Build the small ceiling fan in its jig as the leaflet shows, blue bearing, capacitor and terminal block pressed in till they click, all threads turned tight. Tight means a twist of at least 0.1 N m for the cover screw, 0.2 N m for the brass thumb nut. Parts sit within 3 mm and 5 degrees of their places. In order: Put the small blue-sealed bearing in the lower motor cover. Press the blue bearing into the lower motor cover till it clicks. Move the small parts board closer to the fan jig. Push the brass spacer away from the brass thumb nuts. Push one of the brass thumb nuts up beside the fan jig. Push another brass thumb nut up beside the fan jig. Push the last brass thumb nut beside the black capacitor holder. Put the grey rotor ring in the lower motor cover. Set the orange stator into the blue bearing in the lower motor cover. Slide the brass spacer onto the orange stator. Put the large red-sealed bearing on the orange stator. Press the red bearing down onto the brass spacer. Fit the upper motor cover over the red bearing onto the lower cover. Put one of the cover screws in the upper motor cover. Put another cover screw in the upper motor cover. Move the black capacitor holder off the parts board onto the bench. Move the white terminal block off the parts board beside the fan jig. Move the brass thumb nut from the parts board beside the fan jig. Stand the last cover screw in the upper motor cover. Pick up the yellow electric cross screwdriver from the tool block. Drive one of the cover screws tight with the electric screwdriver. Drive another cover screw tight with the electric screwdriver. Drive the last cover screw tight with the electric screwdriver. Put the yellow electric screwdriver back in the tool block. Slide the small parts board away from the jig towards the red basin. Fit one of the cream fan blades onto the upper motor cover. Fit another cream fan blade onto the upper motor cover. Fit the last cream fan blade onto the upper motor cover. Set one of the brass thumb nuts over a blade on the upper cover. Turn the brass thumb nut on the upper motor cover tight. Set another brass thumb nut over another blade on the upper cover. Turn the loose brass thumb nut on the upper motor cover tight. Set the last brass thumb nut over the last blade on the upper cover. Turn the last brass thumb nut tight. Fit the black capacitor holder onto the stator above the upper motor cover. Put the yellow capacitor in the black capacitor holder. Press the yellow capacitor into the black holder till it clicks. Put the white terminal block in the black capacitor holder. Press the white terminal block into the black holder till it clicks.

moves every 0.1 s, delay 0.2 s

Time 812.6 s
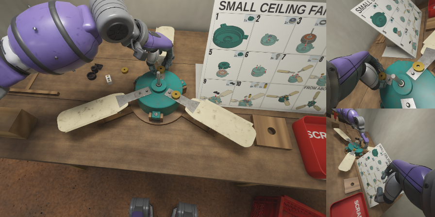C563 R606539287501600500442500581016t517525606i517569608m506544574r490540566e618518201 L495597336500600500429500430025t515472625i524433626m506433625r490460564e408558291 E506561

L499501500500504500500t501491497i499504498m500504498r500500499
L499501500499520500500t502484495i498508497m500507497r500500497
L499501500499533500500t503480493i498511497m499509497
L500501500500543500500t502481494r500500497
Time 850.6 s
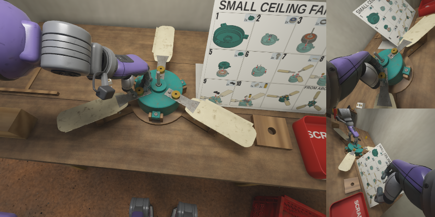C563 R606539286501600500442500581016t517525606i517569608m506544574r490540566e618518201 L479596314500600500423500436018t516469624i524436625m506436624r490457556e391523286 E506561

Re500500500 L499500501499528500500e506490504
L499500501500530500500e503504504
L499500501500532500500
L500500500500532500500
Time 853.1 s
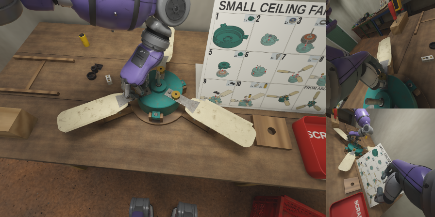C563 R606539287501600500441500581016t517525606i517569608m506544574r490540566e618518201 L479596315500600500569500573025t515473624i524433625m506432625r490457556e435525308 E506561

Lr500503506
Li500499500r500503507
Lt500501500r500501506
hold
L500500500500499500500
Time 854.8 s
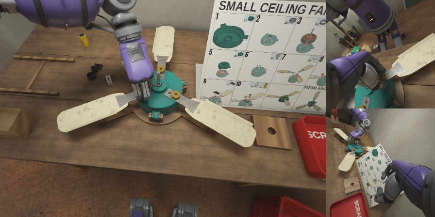C563 R606539287501600500441500581016t517525606i517569608m506544574r490540566e618518201 L479596315500600500452499588029t515475624i524431625m506431625r490460566e412527301 E506561

L499500499501446499500
L500500499501452500500
L501499500501459499500e486482485
L501500499500465499500
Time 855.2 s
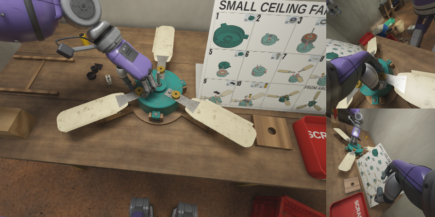C563 R606539286501600500441500581016t517525606i517569608m506544574r490540566e618518201 L479596315499600500404499529030t515475624i524431625m506431625r490460566e397524291 E506561

Re500499500 L500500499500468499500e492495491
Re500500500 L500500498499468500500e491510492
L500500499500466500500
L500500501500465500500
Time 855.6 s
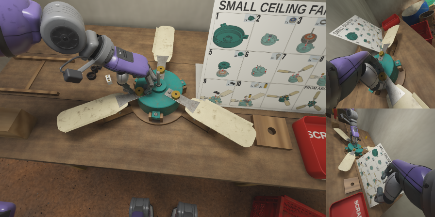C563 R606539287501600500441500581016t517525606i517569608m506544574r490540566e618518201 L479596314500600501403500477029t515475624i524431625m506431625r490460566e392518286 E506561

L501500501501459500500
L501500501501454500500
L501500501501450499500e523515522
L501500501501447499500
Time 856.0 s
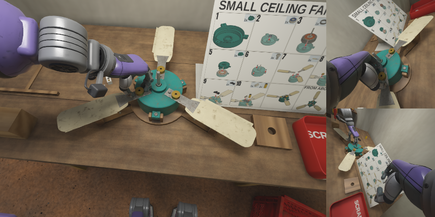C563 R606539287501600500441500581016t517525606i517569608m506544574r490540566e618518201 L479596314499600499427499432029t515475624i524431625m506431625r490460566e390525285 E506561

L501500501501446500500e545512535
L501500500500446500500i500501500
L501500500500451501500t500496500i500505500m500504500e547513527
L501500500500459501500e540507520
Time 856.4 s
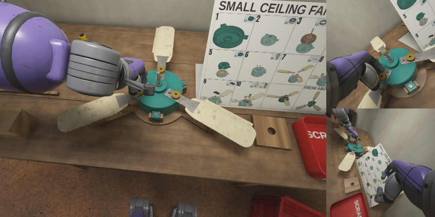C563 R606539287501600500442500581016t517525606i517569608m506544574r490540566e618518201 L479596314501600500491500400029t515475624i524431625m506431625r490460566e403532295 E506561

L500501500500477501500i500505500m500504500
L500501500500493501500t500497500i500504500m500504500
L499502500499510501500t501499500m500504500
L499501499499523501500t501495499i499503499m500501499r500500499
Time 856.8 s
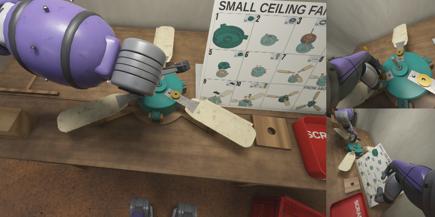C563 R606540287501600500441500581016t517525606i517569608m506544574r490540566e618518201 L479596314501600501546500411022t514472624i524436626m506435625r490460566e418535303 E506561

L499501499500537500500t501487497i499506498m500504498r500500497e467485485
L500501500500548500500t501480494i498510497m500506497
L499500500500554500500t500482494i498510497r500500497
L499500500499556500500t501481494i498511497m500508498r500500497e455485465
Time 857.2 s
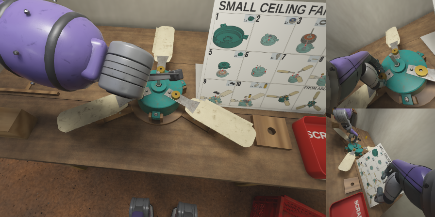C563 R606539286501600500442500581016t517525606i517569608m506544574r490540566e618518201 L479596314500600500519500402019t516471624i524437626m506436624r490460565e411532300 E506561

L499501500499554500500m500508497r500500497
L499501500499551500500t500482494i498512496r500500497
L499501499500546499500r500499497e487481486
L499500500500539499500
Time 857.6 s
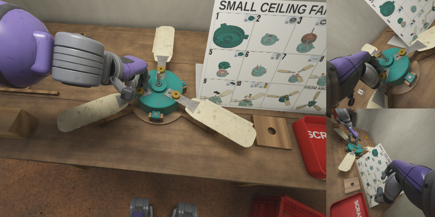C563 R606539287501600500442500581016t517525606i517569608m506544574r490540566e618518201 L479596314499600500445499417018t516469624i524437626m506437625r490460561e394526288 E506561

L499500500499531499500
L499501501499529500500r500499498
L499501501500530500500e505500506
L499500501500531500500
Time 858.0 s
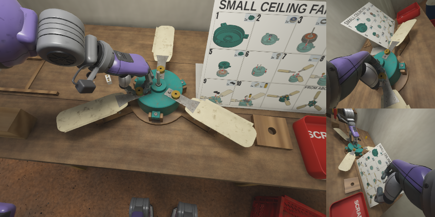C563 R606539286501600500442500581016t517525606i517569608m506544574r490540566e618518201 L479596314500600500408500460018t514469624i524437626m506436625r490459558e391518285 E506561

L499500501500532500500r500499499
L500500501500536500500
L500500501499545501500
L500500501499552501500e528514524
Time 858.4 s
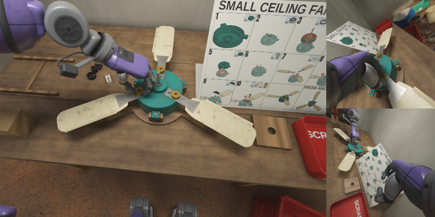C563 R606539287501600500441500581016t517525606i517569608m506544574r490540566e618518201 L479596315500600501400500502018t515469624i524437626m506436625r490458556e393520288 E506561

L500500501499554500500
L500500500500554500500e540505526
L500500500500556500500
L501500500500555501500e545499522
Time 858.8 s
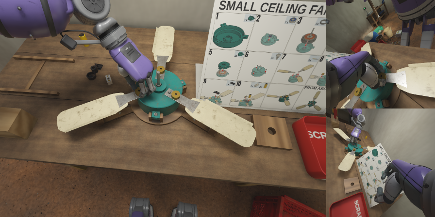C563 R606539286501600500442500581016t517525606i517569608m506544574r490540566e618518201 L479597315500600500424500565018t514469624i524437626m506436625r490457556e404527296 E506561

L501500500500555501500
L501500500500554501500e541496514
L501500500500554500500
L501500500500550500500e529494507
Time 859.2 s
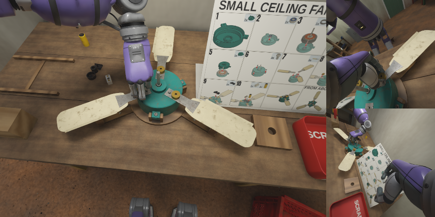C563 R606539286501600500442500581016t517525606i517569608m506544574r490540566e618518201 L479596315500600500493500600018t514469624i523437625m506436625r490457556e422527305 E506561

L501500500501543501500
L500499500501531501500
L500500500500515500500
hold
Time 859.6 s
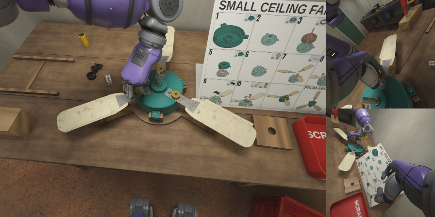C563 R606539286501600500442500581016t517525606i517569608m506544574r490540566e618518201 L479596315500600500560500580018t514469624i524437625m506437624r490457556e434526308 E506561

hold
hold
L500499500501498500500t501490497i499506498m500505498
L500498500501494500500t500499500i500501500m500501500
L500498500500483500500t500501500i500499500m500499500
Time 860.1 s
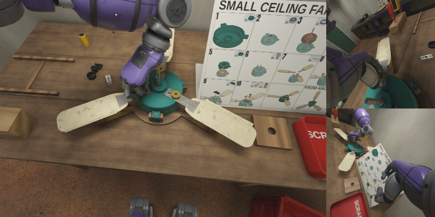C563 R606539286501600500441500581016t517525606i517569608m506544574r490540566e618518201 L479597315500600500570500571018t514469624i524437625m506437625r490457556e435525308 E506561

L500498500500471500500t500501500i500498500m500498500e489502498
L500499500500458500500t500501500i500498500m500498500
L499500500500448499500t501502500i500498500m500498500e469501492
L499501500500443499500t501503500i499497500m500497500
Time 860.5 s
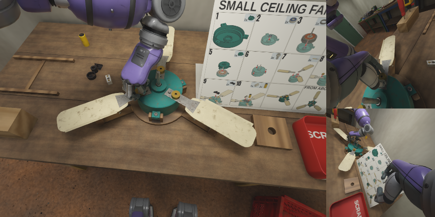C563 R606539286501600500442500581016t517525606i517569608m506544574r490540566e618518201 L479596315500600500552500585022t514472624i524435626m507434625r490457556e433526308 E506561

L499500500500443499500m500499500e458501485
L499500499500444500500i500498500m500499500r500501503
L499500500500444500500t501497500i501504499m500502500r500502510e455498477
L499500499500451499500t501495500i501506499m500505500r500502510
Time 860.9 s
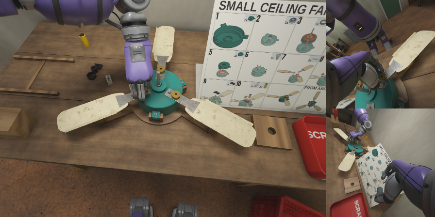C563 R606539286501600500441500581016t517525606i517569608m506544574r490540566e618518201 L479596315500600501478499597028t514474624i523432626m507432625r490457556e419527304 E506561

L499500499500462499500i500505500
L500501499500481499500t500496500i500499500m500505500
L500502500500498499500t500497499i499500500m500502499e500498500
L500502501500515500500t501489497i499504499m499505498r500500497
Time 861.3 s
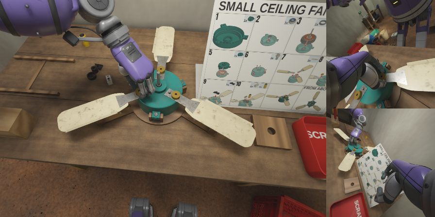C563 R606540287501600500441500581016t517525606i517569608m506544574r490540566e618518201 L479596315499600500420499561021t515471624i524436625m507434625r490460566e403527296 E506561

L500501501500527500500t502484495i499508498m499507497
L501501500500540500500t501487496i499507498r500500497
L501501500500549500500t500487496i499507498r500500497e539501521
L501500500500553501500t500485495i499508498m500507497r500500497
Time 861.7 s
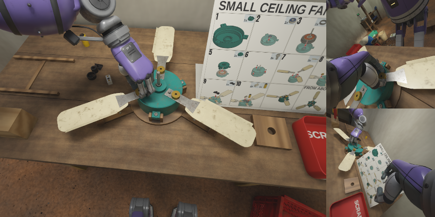C563 R606540287501600500442500581016t517525606i517569608m506544574r490540566e618518201 L479597315500600500430500572019t516469624i524436625m506435625r490460564e406527298 E506561

L501500500500553501500t500483495m500508497r500500497
L501500500500554501500r500500497e540498514
L501500500500553501500
L501500499500546501500t500483494r500499497e526494506
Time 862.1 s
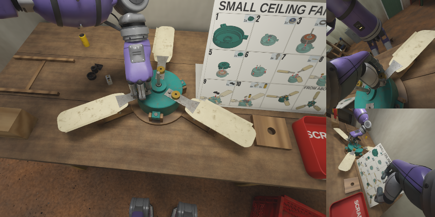C563 R606540287501600500442500581016t517525606i517569608m506544574r490540566e618518201 L479597315501600500495500600018t516469624i524436625m506436625r490460560e422528305 E506561

L500500499500535500500t500487496i499506498m500506498r500499499
L500500499501518500500t500496499i500502499m500502499r500500501
L500499500501502501500t500501500i500499500m500499500
L500499500500486501500i500499500m500498500
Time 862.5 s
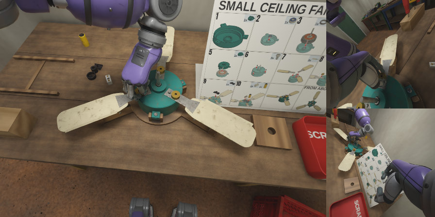C563 R606539287501600500442500581016t517525606i517569608m506544574r490540566e618518201 L479597315501600500556500583018t516469624i524436625m506436625r490459557e433526308 E506561

L499500500500473500500t499501500i500498500m500498500e486502497
L499500500500460499500t500502500i500498500m500498500
L499500500500451500500t500503500i500497500m500497500e470502492
L499500500500447500500m500498500
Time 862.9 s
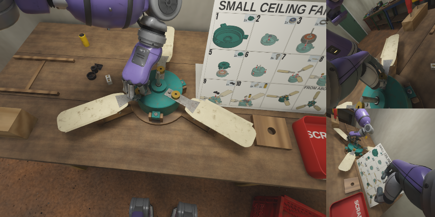C563 R606539287501600500441500581016t517525606i517569608m506544574r490540566e618518201 L479596315500600500544500590022t516472624i524435625m506434625r490459559e431527308 E506561

L499500500500446500500r500500502e460499485
L499500500500446499500m500499500r500501504
L499500500500448499500t499497500i499503500m500502500r500501507e458497478
L499500500500455499500t499496500i499505500m500504500r500500505
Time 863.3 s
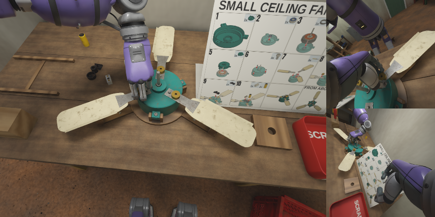C563 R606539286501600500442500581016t517525606i517569608m506544574r490540566e618518201 L479596315499600500472500596028t516474624i524432625m506432625r490459559e417527303 E506561

L500500500500466499500t499496500
L500501499500483499500t500496500i501500500m500504500
L500501500500498500500t500497499i500502499m500501499
L500501500500515500500t501490497i499505498m500504498r500500498
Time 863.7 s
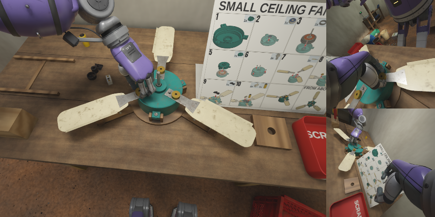C563 R606540287501600500441500581016t517525606i517569608m506544574r490540566e618518201 L479597315500600500420500560022t515471624i524435625m506434625r490460566e403527296 E506561

L501501500500528500500t502488496i499507498m500506497r500500497e521501514
L501500500500540500500m500505498
L501500500501548500500t501487496m500506498r500500497e538500521
L501500500500553501500t500485495i499507498m500506498r500500497
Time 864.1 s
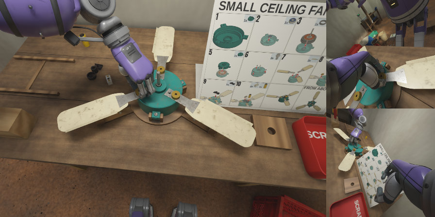C563 R606540287501600500442500581016t517525606i517569608m506544574r490540566e618518201 L479597315500600500431500572019t515469624i524436625m506435624r490460564e406528298 E506561

L501499500500554501500t500483495i498508498m500507498e542499517
L501500500500555501500r500500497
L500500499500553500500e535494510
L500500499500546501500r500499497
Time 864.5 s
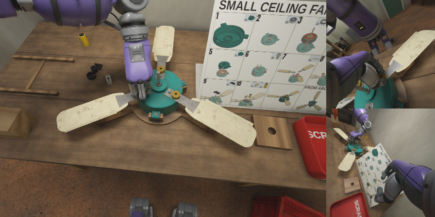C563 R606539286501600500442500581016t517525606i517569608m506544574r490540566e618518201 L479597315500600500495500600018t516469624i524436625m506436624r490460561e422528305 E506561

L500499500501536501500t500487496i499506498m500505498
L500499500501519500500t500495499i500502500m500502500r500500501
L500499500500503500500t500501500i500499500m500499500
L500499500500486500500t500501500i500499500m500499500
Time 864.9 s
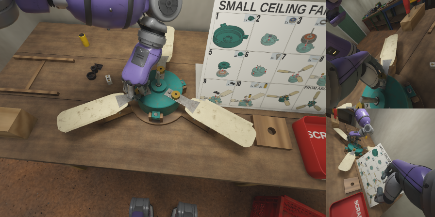C563 R606539287501600500441500581016t517525606i517569608m506544574r490540566e618518201 L479597315500600500556500583018t516469624i523436625m506436625r490459557e433526308 E506561

L500499500500473500500t500501500i500498500m500498500e489501498
L499500500500460500500t500502500i500498500m500498500
L499500500500452500500t500502500i500497500m500497500e470503492
L499501500500447500500
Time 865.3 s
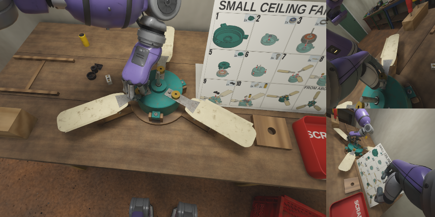C563 R606539287501600500441500581016t517525606i517569608m506544574r490540566e618518201 L480596315500600500544500590022t515471624i523434625m506434625r490459559e431527308 E506561

L499500500500446500500t500502500i500499500m500499500r500500502e460500485
L499500500500447499500t500502500r500501504
L499499500500447499500t500497500i500502500m500502500r500500507e456496477
L499499499500455499500t500496500i500505500m500504500r500500505
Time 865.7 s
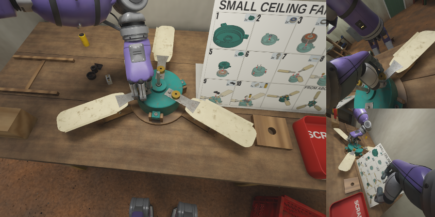C563 R606539286501600500442500581016t517525606i517569608m506544574r490540566e618518201 L479596315499600500473500596027t515473624i523431625m506432625r490459560e418528303 E506561

L500499499500466499500t500496500m500504500
L500501500500482499500t500496500i500505500m500502500
L500501500500498500500t500497499i500501499
L500501500500515500500t501490497i499504498m500505498r500500498
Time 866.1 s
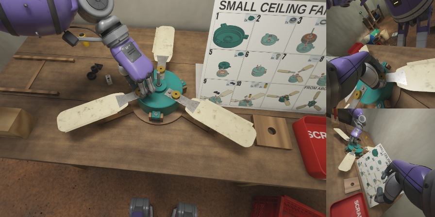C563 R606539287501600500441500581016t517525606i517569608m506544574r490540566e618518201 L479596315500600500420500560022t515471624i524435625m506434625r490460566e403527296 E506561

L501501500500528500500t502483494i499508497m500508496r500500497e521501514
L501501501500540500500t502482494m500508496
L501500500500549500500i499509498m500508497r500500497e539500521
L501500500500552501500t500483495r500500497
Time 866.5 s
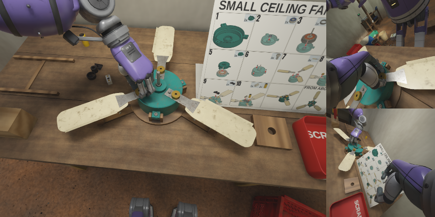C563 R606539286501600500442500581016t517525606i517569608m506544574r490540566e618518201 L479597315500600500430500571019t516469624i524436625m506436625r490460564e406527297 E506561

L501500500501554501500e542498517
L501500500500555501500r500500497
L501500500500553501500e535495510
L501500499500546500500r500499497
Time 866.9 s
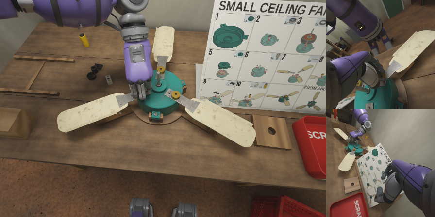C563 R606540287501600500441500581016t517525606i517569608m506544574r490540566e618518201 L479597315500600500495500600018t516469624i524436625m506436624r490460561e422528305 E506561

L500500499500537500500
L500500499500521501500
Lt501482494r499499499
hold
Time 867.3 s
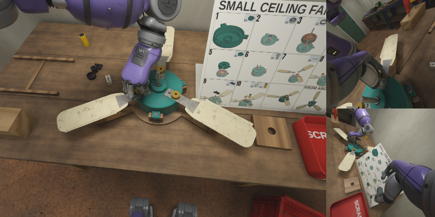C563 R606539287501600500442500581016t517525606i517569608m506544574r490540566e618518201 L479597315501600500556500583018t516469624i524437625m506436624r490459558e433527308 E506561

hold
L500500500500498500500t500491498i499504499m500504499
L500499500500494500500t499500500i500500501m500501500r501501500
L500499500500484500500t500501500i500499500m500499500e492498498
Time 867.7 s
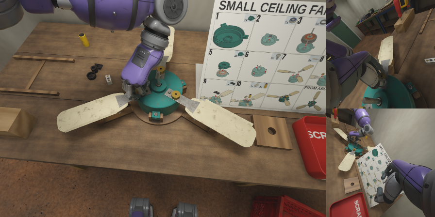C563 R606539287501600500441500581016t517525606i517569608m506544574r490540566e618518201 L479597315500600500562500579018t516469624i524437625m506436624r489458557e434526308 E506561

L500500500501473499500t500501500i500498500m500498500
L499500500501461500500t501501499i500498499m500498499
L499500500500452500500t501502500i500497500m500497500e470503492
L499500500500446499500t501503500m500498500
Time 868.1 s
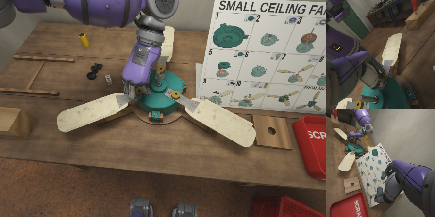C563 R606539287501600500442500581016t517525606i517569608m506544574r490540566e618518201 L479596315500600501538499593022t515471624i524434626m506434625r490459557e431527308 E506561

L499500500500446499500t500503500i500498500r500500501e460500485
L499500500500447499500m500499500r500501505
L499500500500447499500t499497500i500503500m500502500r500501509e458497478
L499500499500455499500i500505500m500504500
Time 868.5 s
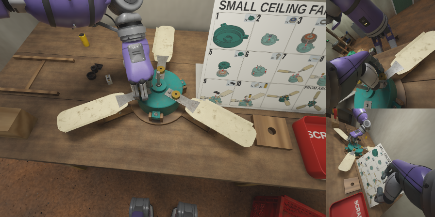C563 R606539287501600500442500581016t517525606i517569608m506544574r490540566e618518201 L479597315500600501464499593028t516475624i524432625m506432625r490459557e417528303 E506561

L500499500500465499500t499496500
L500500500500481499500t500496500i500505500m500504500
L500501500500498500500i499500500m500499500
L500501500500515500500i499502499m500501499e511500508
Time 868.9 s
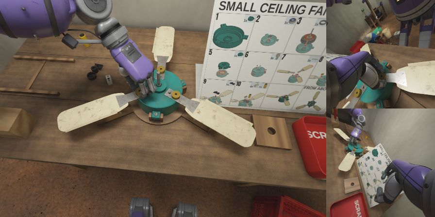C563 R606540287501600500441500581016t517525606i517569608m506544574r490540566e618518201 L479597315500600500418500557021t515472624i524436625m506435625r490460566e403527296 E506561

L500501500500528500500t501490497i499506498m500505498r500500498
L500501501500540500500t501483494i499510497m500509497r500500497
L501500501500548500500t501482494m500509497e539502521
L501500500500553501500i498511497m500509497r500500497
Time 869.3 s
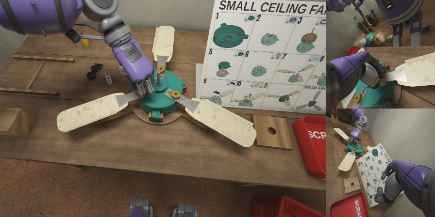C563 R606539286501600500442500581016t517525606i517569608m506544574r490540566e618518201 L479596315500600501435500576019t516470624i524436625m506435625r490460565e406527297 E506561

L501500500500553501500r500500497e542497517
L501500500500554501500
L501500500500553501500t501482494i498510497r500500497e535495510
L501500500500545501500
